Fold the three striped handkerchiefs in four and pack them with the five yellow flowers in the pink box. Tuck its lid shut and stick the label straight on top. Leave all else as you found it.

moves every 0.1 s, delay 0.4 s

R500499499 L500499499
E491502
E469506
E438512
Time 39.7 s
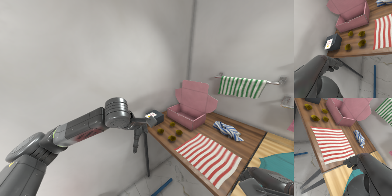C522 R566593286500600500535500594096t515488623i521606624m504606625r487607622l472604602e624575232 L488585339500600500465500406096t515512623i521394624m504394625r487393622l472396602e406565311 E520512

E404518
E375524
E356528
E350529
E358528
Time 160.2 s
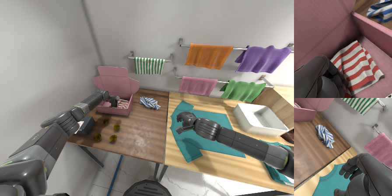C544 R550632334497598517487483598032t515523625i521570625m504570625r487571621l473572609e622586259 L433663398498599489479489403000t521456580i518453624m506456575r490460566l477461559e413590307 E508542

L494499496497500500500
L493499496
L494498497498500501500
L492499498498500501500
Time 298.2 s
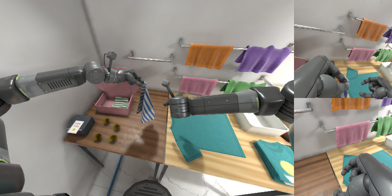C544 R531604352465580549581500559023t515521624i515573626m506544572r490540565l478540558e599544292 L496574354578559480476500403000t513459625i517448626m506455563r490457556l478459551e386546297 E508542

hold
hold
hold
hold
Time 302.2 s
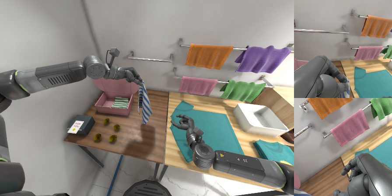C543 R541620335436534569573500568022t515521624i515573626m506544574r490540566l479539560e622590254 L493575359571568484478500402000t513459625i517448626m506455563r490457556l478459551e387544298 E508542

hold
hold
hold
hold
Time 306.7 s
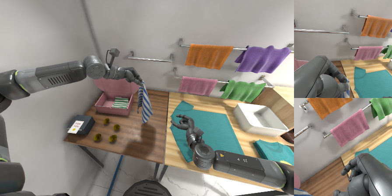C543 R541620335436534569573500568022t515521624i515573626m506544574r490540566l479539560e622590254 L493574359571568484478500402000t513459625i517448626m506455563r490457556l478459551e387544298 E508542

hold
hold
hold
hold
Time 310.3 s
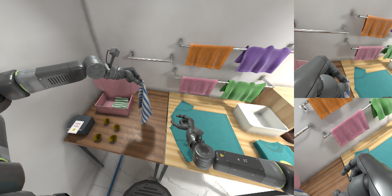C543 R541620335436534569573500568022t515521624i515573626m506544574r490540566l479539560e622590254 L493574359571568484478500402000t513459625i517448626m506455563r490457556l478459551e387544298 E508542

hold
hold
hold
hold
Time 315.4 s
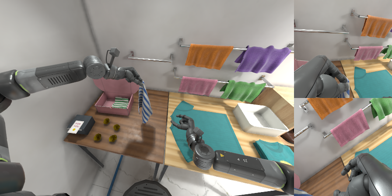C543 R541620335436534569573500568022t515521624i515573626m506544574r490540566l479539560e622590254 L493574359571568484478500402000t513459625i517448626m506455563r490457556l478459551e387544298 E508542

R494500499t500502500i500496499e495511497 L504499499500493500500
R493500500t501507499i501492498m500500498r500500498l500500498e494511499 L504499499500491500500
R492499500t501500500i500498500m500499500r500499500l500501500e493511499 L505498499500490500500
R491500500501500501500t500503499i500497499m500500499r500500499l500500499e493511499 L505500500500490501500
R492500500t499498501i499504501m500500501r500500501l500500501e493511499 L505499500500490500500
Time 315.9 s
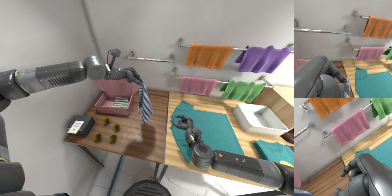C543 R539620335436533569573500568015t515525624i515568626m506544574r490540566l479539560e621592254 L494575359572568487483500401000t513459625i517448626m506455563r490457556l478459551e388543298 E508542

R492500500m500500501e493511499 L505499500500490500500
R492500501e493511499 L505499499500490500500
R492500501501500501500i500501500e492511499 L505499499500490500500
R491500500e492512499 L505499499500490500500e508497506
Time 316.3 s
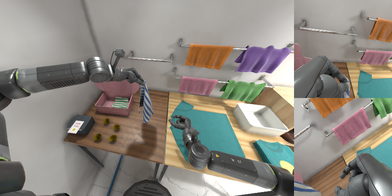C543 R536620335436532570573500568010t516528624i515563625m506543573r490540565l479539559e618596254 L495575359573568497495500400000t513459625i517448626m506455563r490457556l478459551e389542300 E508542

R491500500e492512498 L505499500500490500500e509496507
R492499500e491511498 L505498500501491501500
R492500500501500500500e491511497 L505500500500491501500
R492500500501500501500e491511498 L505500500500490500500
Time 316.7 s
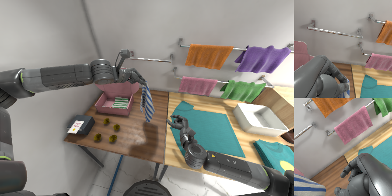C543 R533620336436531570573500568013t515527625i515566625m506543574r490540566l479539559e615600254 L497575360573568507509500400000t513459625i517448626m506455563r490457556l478459551e391542302 E508542

R491500500e491511498 L505499500500490500500
R492500501e491511497 L505498499500490500500
R492500500501500500500e490511497 L505498499500490500500
R492500500501500501500e490511497 L506499499500490500500
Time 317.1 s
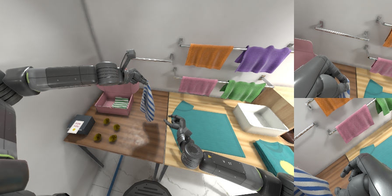C543 R530621336435530570573500568013t515527625i515566625m506543574r490540566l479539560e612605253 L499574360571569516522500402000t513459625i517448626m506455563r490457556l478459551e395541305 E508542

R491500500501500501500e490510497 L506500500500490500500
R492500501e490510497 L505499500501490500500
R492500500e490510496 L505499500500490500500
R493500500501500500500e490510496 L504499500500491500500
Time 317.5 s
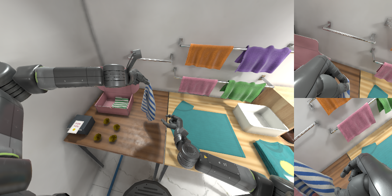C543 R526621337435529570573500568013t515527625i515566625m506543574r490540566l479539560e608609252 L501574361568568526535500406000t513459625i517448626m506455563r490457556l478459551e400540308 E508542

R494499500e491509495 L504498500500493500500
R495499500e493508495 L503499499500495501500
R497499499500500501500
R499499499 L500499499500499500500
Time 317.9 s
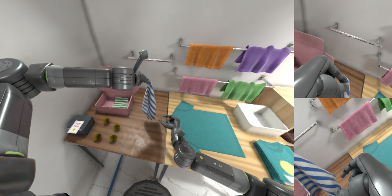C543 R523621337435528570573500568013t515527625i515566625m506543574r490540566l479539560e604613251 L503575361564568535548500412000t513459625i517449626m506455563r490457556l478459551e406539312 E508542

hold
hold
hold
hold
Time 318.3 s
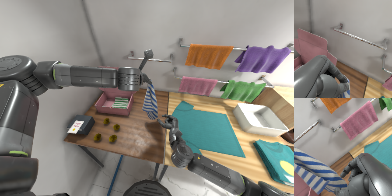C543 R521621338435527571573500568013t515527625i515566625m506543574r490540566l479539560e601616249 L504574362561569539554500416000t513459625i517449626m506455563r490457556l478459551e410538314 E508542

hold
hold
hold
hold
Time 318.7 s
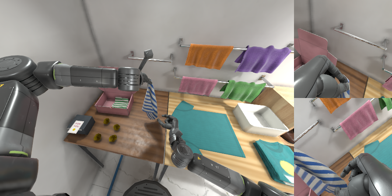C543 R521621337435527571573500568013t515527625i515566625m506543574r490540566l479539560e601616249 L504574362561568539554500416000t513459625i517449626m506455563r490457556l478459551e410538314 E508542

hold
hold
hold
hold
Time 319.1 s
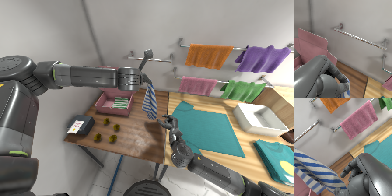C543 R521621337435527571573500568013t515527625i515566625m506543574r490540566l479539560e601616249 L504574362561568539554500416000t513459625i517449626m506455563r490457556l478459551e410538314 E508542

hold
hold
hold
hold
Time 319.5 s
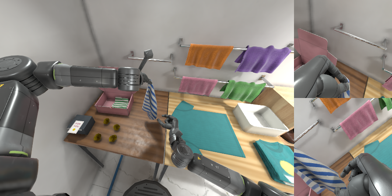C543 R521621337435527571573500568013t515527625i515566625m506543574r490540566l479539560e601616249 L504574362561568539554500416000t513459625i517449626m506455563r490457556l478459551e410538314 E508542

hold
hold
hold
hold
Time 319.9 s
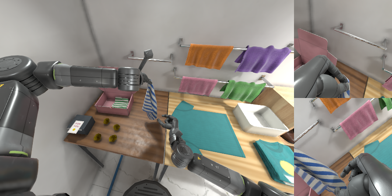C543 R521621337435527571573500568013t515527625i515566625m506543574r490540566l479539560e601616249 L504574362561568539554500416000t513459625i517449626m506455563r490457556l478459551e410538314 E508542

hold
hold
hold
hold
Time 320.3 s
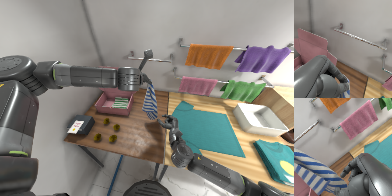C543 R521621337435527571573500568013t515527625i515566625m506543574r490540566l479539560e601616249 L504574362561568539554500416000t513459625i517449626m506455563r490457556l478459551e410538314 E508542

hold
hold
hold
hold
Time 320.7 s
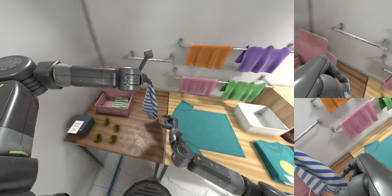C543 R521621337435527571573500568013t515527625i515566625m506543574r490540566l479539560e601616249 L504574362561568539554500416000t513459625i517449626m506455563r490457556l478459551e410538314 E508542

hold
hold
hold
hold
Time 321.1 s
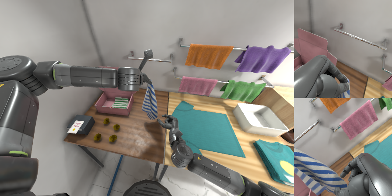C543 R521621337435527571573500568013t515527625i515566625m506543574r490540566l479539560e601616249 L504574362561568539554500416000t513459625i517449626m506455563r490457556l478459551e410538314 E508542

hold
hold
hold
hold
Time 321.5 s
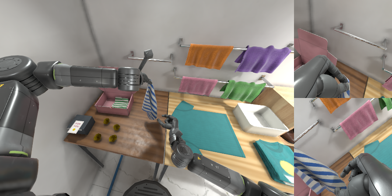C543 R521621337435527571573500568013t515527625i515566625m506543574r490540566l479539560e601616249 L504574362561568539554500416000t513459625i517449626m506455563r490457556l478459551e410538314 E508542

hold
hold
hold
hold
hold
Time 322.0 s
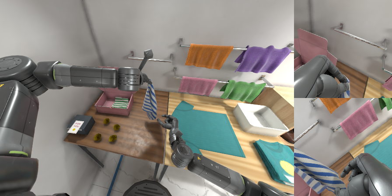C543 R521621337435527571573500568013t515527625i515566625m506543574r490540566l479539560e601616249 L504574362561568539554500416000t513459625i517449626m506455563r490457556l478459551e410538314 E508542

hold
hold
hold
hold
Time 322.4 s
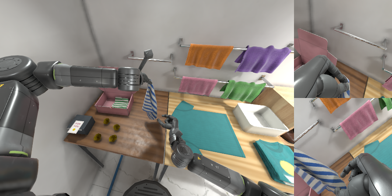C543 R521621337435527571573500568013t515527625i515566625m506543574r490540566l479539560e601616249 L504574362561568539554500416000t513459625i517449626m506455563r490457556l478459551e410538314 E508542

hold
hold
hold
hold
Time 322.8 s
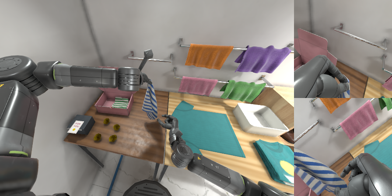C543 R521621337435527571573500568013t515527625i515566625m506543574r490540566l479539560e601616249 L504574362561568539554500416000t513459625i517449626m506455563r490457556l478459551e410538314 E508542

R499500503t500502499i500499500
R498500506501499501500e495504498
R496500511502498501500t500501500e491508496
R495500513502498502500e487511494
R493500513503497502500e485512495
R491500512503497502500e483512495
R489500511502498502500e481512496
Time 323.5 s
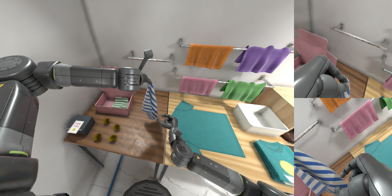C543 R521621339434527570573500568011t515528624i515566625m506543574r490540566l479539560e600617249 L504574362561568539554500416000t513459625i517449626m506455563r490457556l478459551e410538314 E508542

R488499509e482509501
R487500507
R487499506
R488499505
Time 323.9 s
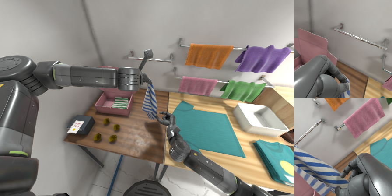C543 R518622344431523569570500571011t515528625i515565625m506543574r490540566l479539560e595621247 L504574362561568539554500416000t513459625i517449626m506455563r490457556l478459551e410538313 E508542

R491499503
R495499501
hold
R500499499
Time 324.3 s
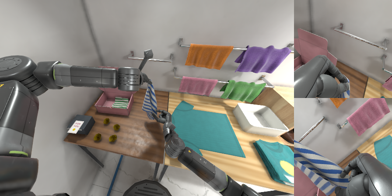C543 R513622348430521568570500571011t515528625i515565625m506543574r490540566l479539560e589624248 L504574362561568539554500416000t513459625i517449626m506455563r490457556l478459551e410538314 E508542

hold
hold
R499499499501500500500
R498499500
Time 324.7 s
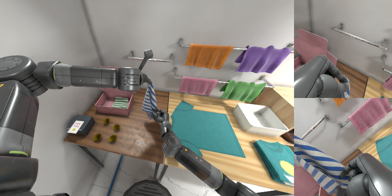C543 R510622349430521568570500571011t515528625i515565625m506543574r490540566l479539560e586625250 L504574362561568539554500416000t513459625i517449626m506455563r490457556l478459551e410538313 E508542

R496499501
R495498502
R494499502
R495499502
R496499501
R497498501
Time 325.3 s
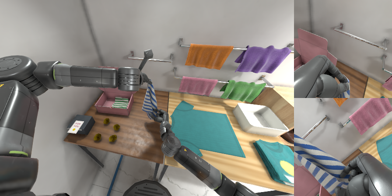C543 R510622349430521569570500571011t515528625i515565625m506543574r490540566l479539560e585625250 L504574362561568539554500416000t513459625i517449626m506455563r490457556l478459551e410538314 E508542

R498499500500499500500
hold
hold
hold
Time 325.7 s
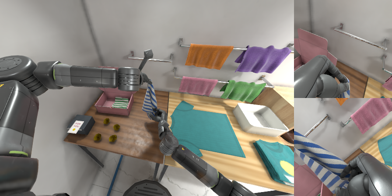C543 R508622350430521569570500571011t515528625i515565625m506543574r490540566l479539560e583625251 L504574362561568539554500416000t513459625i517449626m506455563r490457556l478459551e410538313 E508542

Rt500503500i500498500
Rt500506500i500496500
Ri500495500
Rt500506500i500495500
Rt500505500i500495500
